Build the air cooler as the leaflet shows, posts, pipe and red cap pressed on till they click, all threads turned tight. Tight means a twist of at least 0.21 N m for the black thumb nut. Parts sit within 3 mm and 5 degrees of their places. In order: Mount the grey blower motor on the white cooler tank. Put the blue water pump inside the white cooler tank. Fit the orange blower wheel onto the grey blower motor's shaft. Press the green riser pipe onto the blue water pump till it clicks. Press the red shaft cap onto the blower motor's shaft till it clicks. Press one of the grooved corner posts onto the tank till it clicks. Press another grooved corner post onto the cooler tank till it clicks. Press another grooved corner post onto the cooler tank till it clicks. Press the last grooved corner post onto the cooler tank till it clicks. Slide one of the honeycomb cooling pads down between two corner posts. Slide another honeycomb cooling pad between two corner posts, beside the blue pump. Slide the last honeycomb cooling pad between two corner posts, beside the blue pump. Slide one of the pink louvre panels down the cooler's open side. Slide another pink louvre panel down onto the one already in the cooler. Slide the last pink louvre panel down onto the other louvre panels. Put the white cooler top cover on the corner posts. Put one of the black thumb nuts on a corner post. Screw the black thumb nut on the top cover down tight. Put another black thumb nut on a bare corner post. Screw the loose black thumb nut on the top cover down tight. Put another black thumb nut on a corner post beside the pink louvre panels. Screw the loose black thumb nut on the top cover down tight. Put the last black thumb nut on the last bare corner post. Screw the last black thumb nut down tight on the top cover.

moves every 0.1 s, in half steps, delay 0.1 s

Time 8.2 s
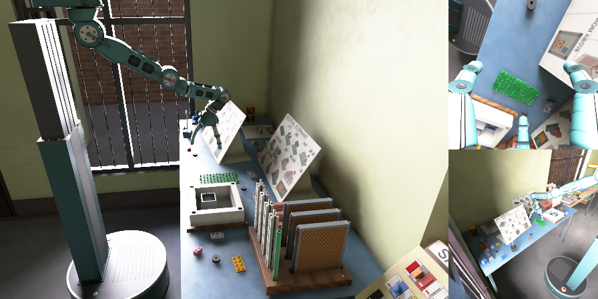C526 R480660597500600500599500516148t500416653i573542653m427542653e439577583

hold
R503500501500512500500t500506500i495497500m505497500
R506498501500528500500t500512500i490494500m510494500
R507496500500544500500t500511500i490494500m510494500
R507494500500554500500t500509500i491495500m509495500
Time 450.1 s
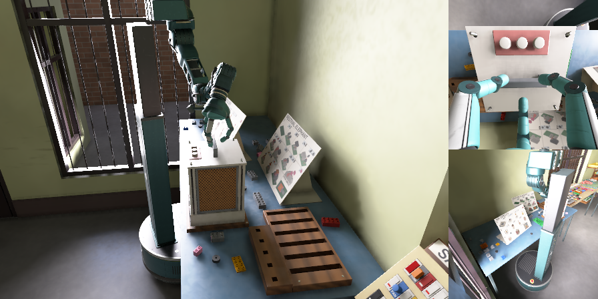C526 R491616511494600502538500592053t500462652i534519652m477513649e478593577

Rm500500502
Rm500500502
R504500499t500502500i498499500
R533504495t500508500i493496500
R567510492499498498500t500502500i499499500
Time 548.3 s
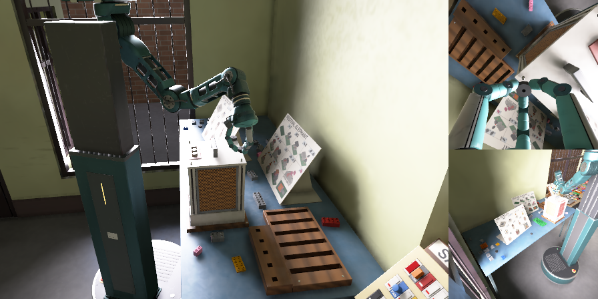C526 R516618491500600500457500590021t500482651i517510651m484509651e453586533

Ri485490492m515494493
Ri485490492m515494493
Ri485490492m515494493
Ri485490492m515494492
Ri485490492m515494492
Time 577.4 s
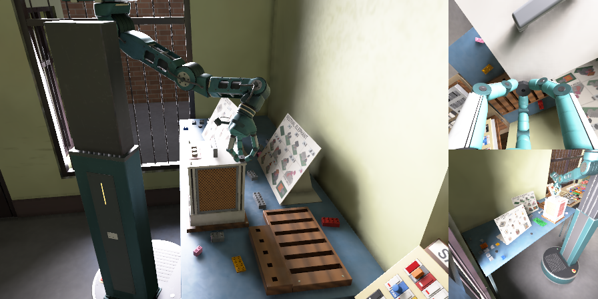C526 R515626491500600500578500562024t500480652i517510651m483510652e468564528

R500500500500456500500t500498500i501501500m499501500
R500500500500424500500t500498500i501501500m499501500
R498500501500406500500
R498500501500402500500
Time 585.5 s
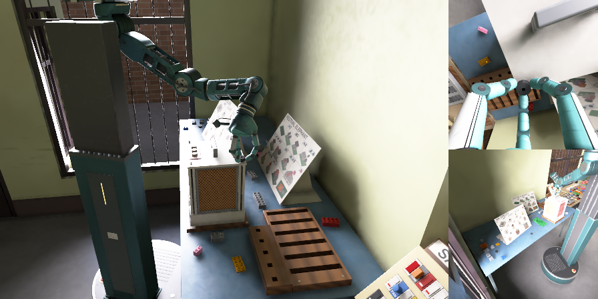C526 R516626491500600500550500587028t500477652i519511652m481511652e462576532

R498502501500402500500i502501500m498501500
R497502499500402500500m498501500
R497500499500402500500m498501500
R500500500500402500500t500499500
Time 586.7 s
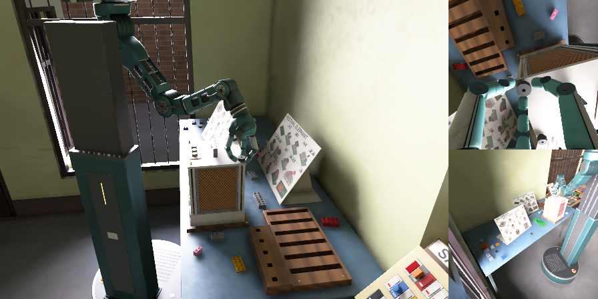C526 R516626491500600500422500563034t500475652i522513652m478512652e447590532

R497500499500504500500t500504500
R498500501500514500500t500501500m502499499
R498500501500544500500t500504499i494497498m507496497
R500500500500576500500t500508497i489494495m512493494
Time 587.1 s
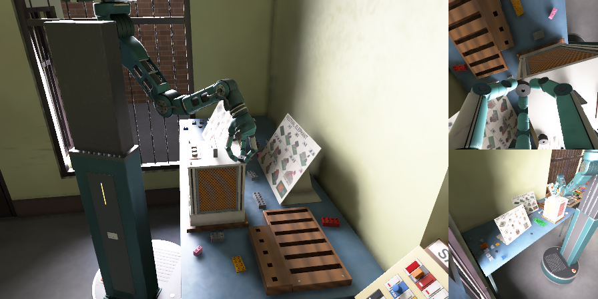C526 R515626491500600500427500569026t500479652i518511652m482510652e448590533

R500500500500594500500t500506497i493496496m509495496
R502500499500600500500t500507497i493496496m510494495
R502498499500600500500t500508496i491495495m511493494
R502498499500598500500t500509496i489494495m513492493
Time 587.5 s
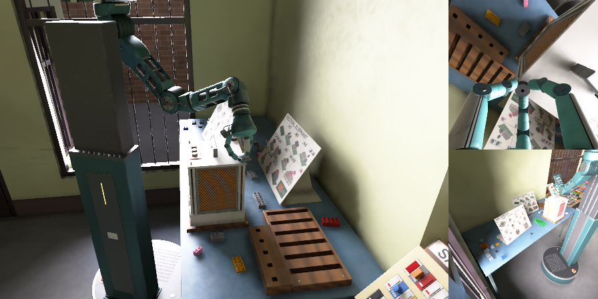C526 R515626491500600500485500599022t500480651i517510651m483510652e455584534

R502498499500598500500t500510496i488493494m514492493
R502498499500598500500t500511495i487493493m515491492
R502498499500600500500
R501498497498594501500m514491492
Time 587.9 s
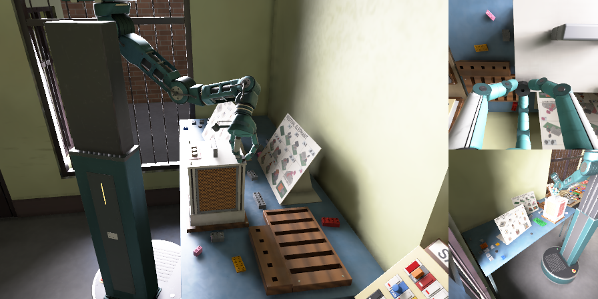C526 R515626491501600500552500585021t500480651i516509651m484509651e465571531

R498498497499560503500
R498496497500524500500
hold
hold
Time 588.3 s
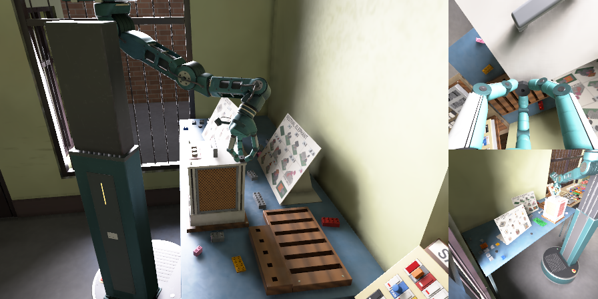C526 R515626491500600499579501561021t500480651i516509651m484509651e469563528

R499498498502498499500t500508496i491494495m511493494
R499498498502496499500t500503499i497498499m504498499
R499498498500494500500t500499500i501500500m499500500
R499498498500486500500t500499500i501501500
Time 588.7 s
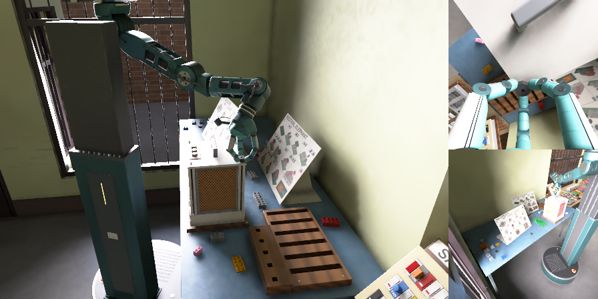C526 R515626491500600500578500562023t500480652i517510651m483510652e469563528

R500500500500456500500t500498500i501501500m499501500
R500500500502422499500t500498500m499501500
R498500501500404500500t500498500i500500499m499501500
R498500501499402498500
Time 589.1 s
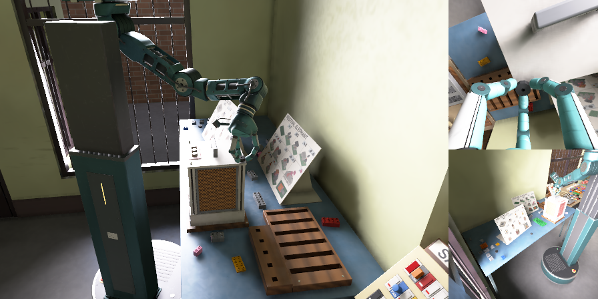C526 R515626491500600500550500587027t500477652i519511652m482511652e462575532

R498502501500402500500t500500499
R497500499500402500500t500501500m498501500
R499500498500402500500t500501500i501500500
R499500498500400500500t500500501
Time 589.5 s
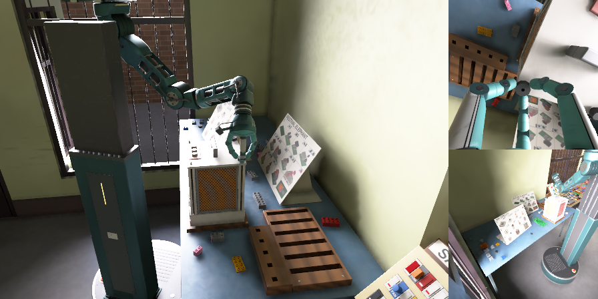C526 R515626491500600500482500598028t500477651i519511651m481511652e453586534

R500500500500400500500t500498501i502501501m499501500
R500500500499408498500m499501500
R499500498499442498500i502501501
R499500498500476500500t500499500
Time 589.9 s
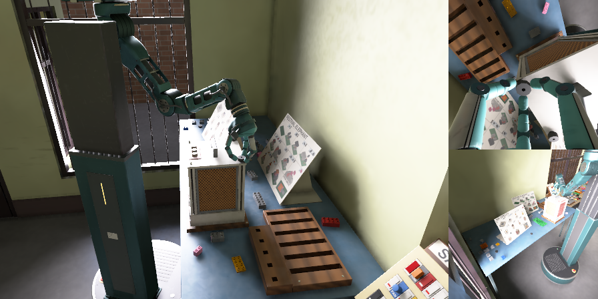C526 R515626491500600500425500566031t500476652i520512652m479512652e447590532

hold
hold
R498500501t500503500i499499500m502499500
R498500501500504500500t500505500i497498500m504498500
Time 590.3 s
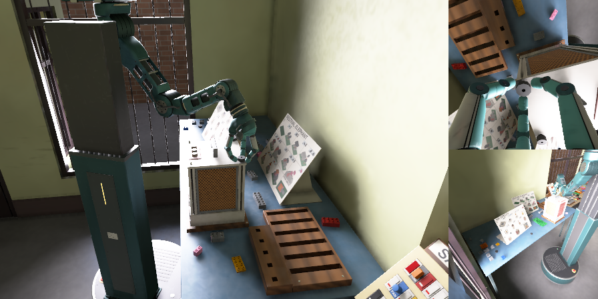C526 R515626491500600500422500563033t500475652i521512652m479512652e447590532

R498500501500506500500
R498500501500512500500t500503500i497498500m503498500
R500500500500544500500t500503499i497498499m503498499
R500500500500576500500t500507497i492495496m509495496
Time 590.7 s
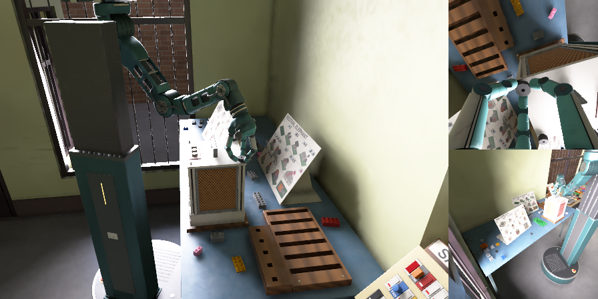C526 R515626491500600500427500568025t500479653i518510652m482510652e448590533

R501500502500594500500t500512494i487492493m514492492
R501500502500598500500i486492492m515491491
R500498500500600500500i487493493m514492492
R500498500500600500500
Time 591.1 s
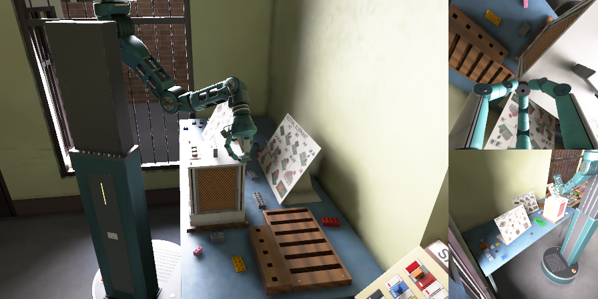C526 R515626491500600500485500599021t500481652i516509651m483510651e455584534

R502498499500598500500
R502498499500598500500
R502498499500598500500
R501498497498592501500
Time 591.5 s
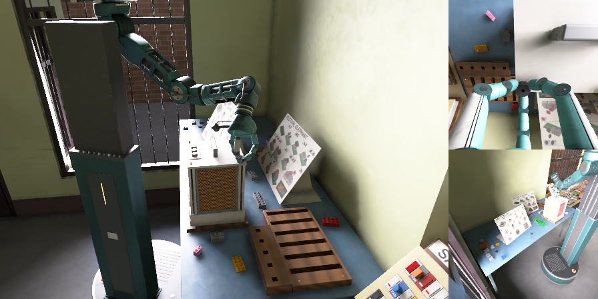C526 R515626491500600500552500585021t500481652i516509651m483510651e465571531

R499498498498560501500
R499496498500524500500
hold
hold
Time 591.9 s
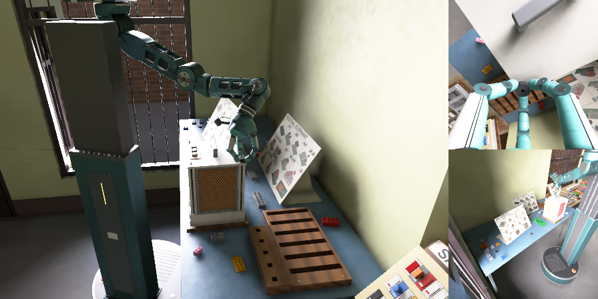C526 R515626491500600500579500562021t500481652i516509651m483510651e469563528

R499498498t500506498i494496497m507496497
Rt500499500i499500500m501500500
R499498498500496500500i501500500m499500500
R499498498500486500500t500498500i501501500m499501500
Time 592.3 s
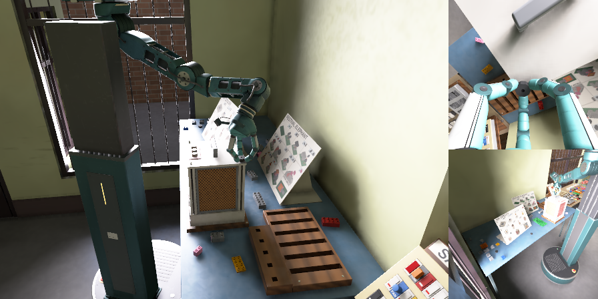C526 R515626491500600500578500562024t500480652i518510652m483510652e469563528

R500500500500456500500i501501499m498501499
R501500502500424500500t500498499
R498502501500406500500t500499500i500500499
R498500501500402500500t500499500
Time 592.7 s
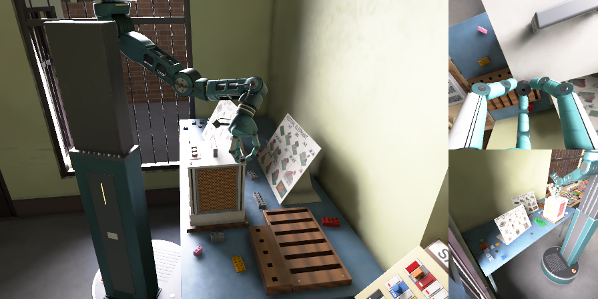C526 R516626491500600500550500587028t500478651i519511651m481511651e462575532

R498500501500400500500
R497500499500400500500t500499500i501500501m499501501
R497502499500402500500
R497500499500402500500t500499500i501501501
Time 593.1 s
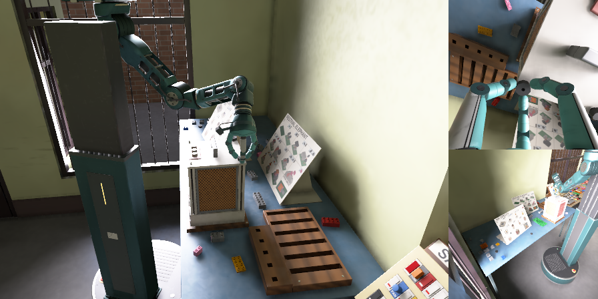C526 R515626491500600500482500598030t500477652i520511651m480512651e453586534

R500500500500402500500t500499501i501501501m499501501
R499500498499408498500t500499501
R499500498499440498500
Rt500499500i501501500
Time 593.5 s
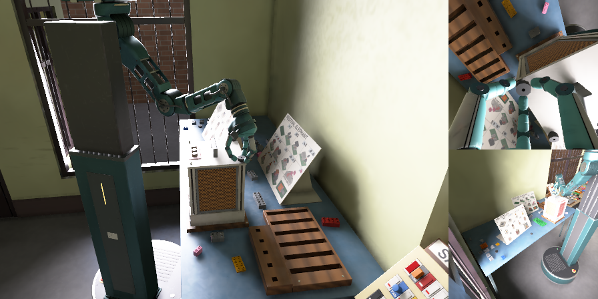C526 R515626491500600499425500566032t500475653i521512652m479512653e447590532

hold
hold
Rt500505500i496498500m505497500
hold
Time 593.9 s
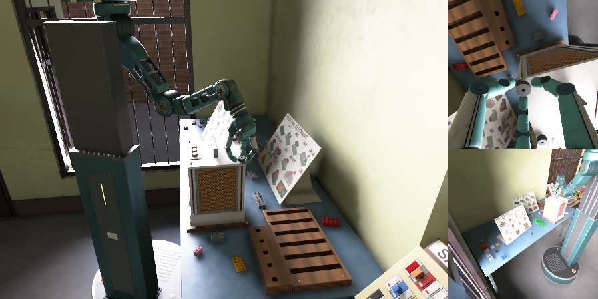C526 R515626491500600499422501563033t500475653i522513652m479512653e447590532

R498500501501504502500t500505500i496498500
R498500501501512502500t500503499i497498499m504498498
R500500500500544500500t500506497i493496497m508495496
R500500500500578500500i494497497m507496496
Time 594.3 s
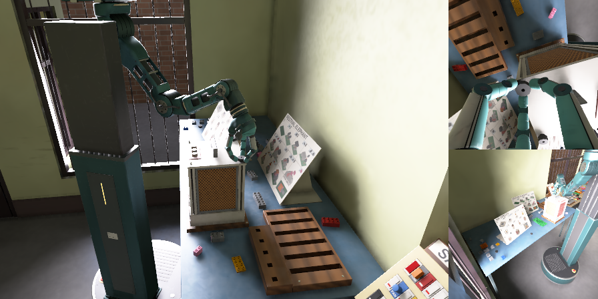C526 R515626491500600500427500568024t500479653i518510652m483510653e448590533

R500500500500596500500t500506497i493496496m508495496
R500500500500598500500t500507497i492495496m510494495
R501498502500598500500t500508496i490494495m512493494
R500498500500600500500t500510496i489493494m513492493
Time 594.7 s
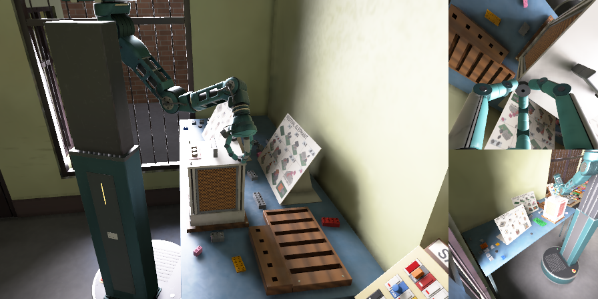C526 R515626491500600501485499599022t500481652i517510651m483510652e455584534

R500498500498598501500t500511495i487493493m515491492
R502498499498598501500i486492493
R502498499500598500500
R500498500500592500500t500511495
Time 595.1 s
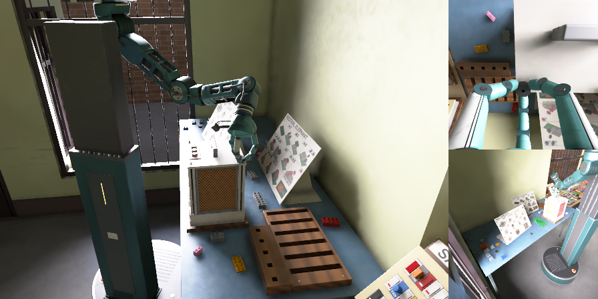C526 R515626491500600500552500585021t500481652i516509651m483510652e465571531

R499496498500560500500
R499498498500524500500
hold
hold
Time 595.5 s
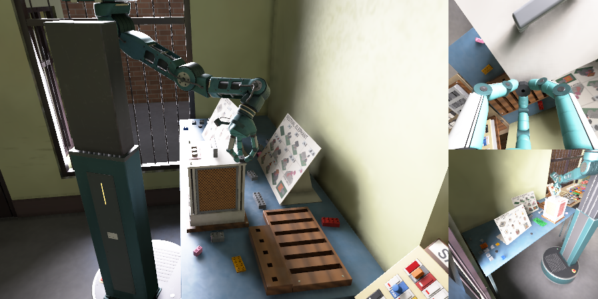C526 R515626491500600500579500561021t500481651i516509651m483510652e469563528

Rt500508497i490494495m512493494
R502498499500498500500t500503499i497498498m504498498
R500498500500494500500t500499500i501500500m499500500
R500498500500486500500t500499500m499501500
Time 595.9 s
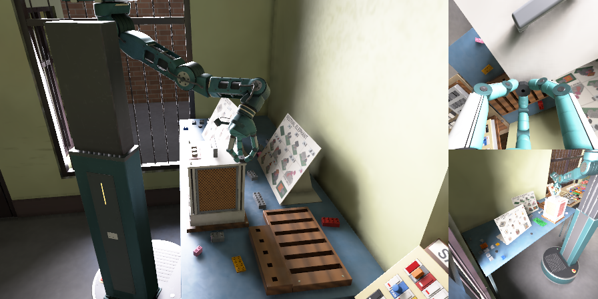C526 R515626491500600500578500562023t500480652i517510652m483510652e469563528

R500500500500456500500t500498500i501501500m499501500
R500500500500424500500t500498500i502501500m498501500
R498500501500406500500t500498500
R498500501500402500500m498501500
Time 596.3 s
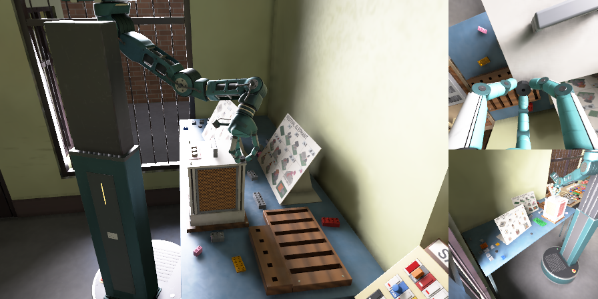C526 R515626491500600500550500587028t500478652i519511652m481511652e462575532

R498500501500400500500t500498500i502501500m498501500
R497500499499400498500m498501500
R497500499499402498500
R497502499500402500500t500499500
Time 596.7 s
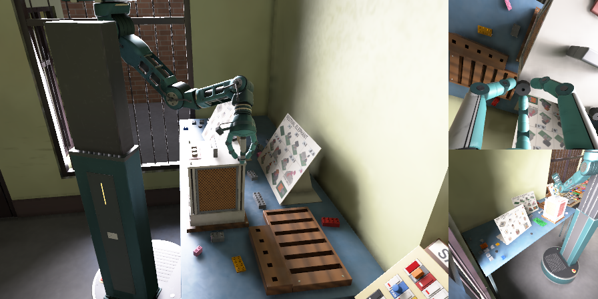C526 R515626491500600500481500598032t500476652i521512652m479512652e452587534

R500500500500402500500
R499500498500408500500
R499500498500440500500
hold
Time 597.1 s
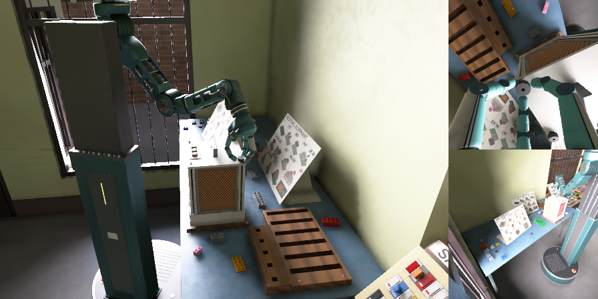C526 R515626491500600500425500566033t500475652i521512652m478513652e447590532

hold
hold
Rt500504500i497498500m504498500
R500500500500502500500
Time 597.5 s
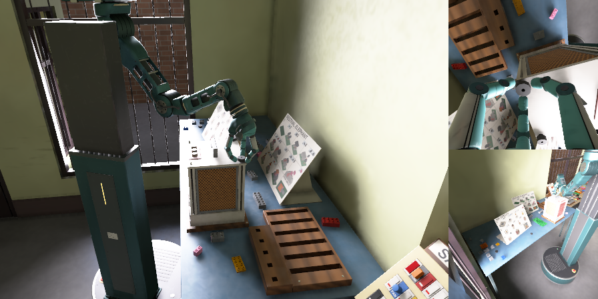C526 R515626491500600500422500563032t500476652i521512652m479512652e447590532

R500500500500504500500t500504500m504498500
R500500500500512500500t500501500i499500500m502499499
R498500501500544500500t500505498i494497498m507496497
R498500501500578500500t500507497i492495496m509495495
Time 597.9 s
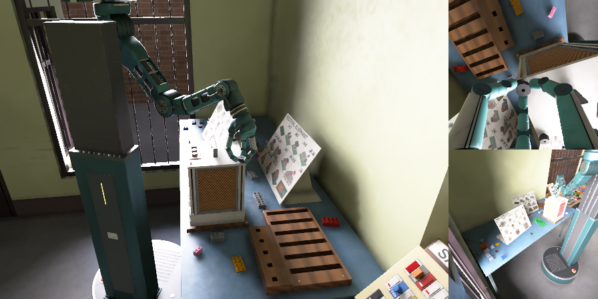C526 R515626491500600500431500573025t500479652i518510652m482510652e448590533

R500500500500596500500i493496497m507496497
R503500501500598500500t500507497i493496497m508495496
R501498502498598501500t500508497i492495496m510494495
R500498500498598501500t500509496i490494495m512493494
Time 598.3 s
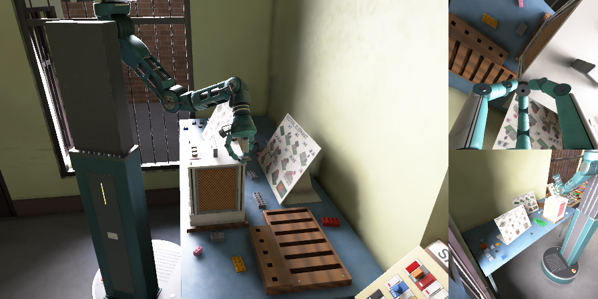C526 R515626491500600500493500600022t500480652i516509651m483510651e455584534

R502498499500600500500t500510496i488493494m513492494
R502498499500600500500t500511495i487492493m515491492
R502498499500598500500
R502498499500592500500
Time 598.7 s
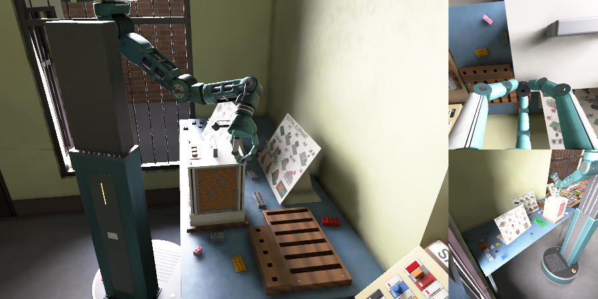C526 R515626491500600500560500580021t500481651i516509651m483510651e465571531

R499498498500560500500
R499498498500524500500
hold
hold
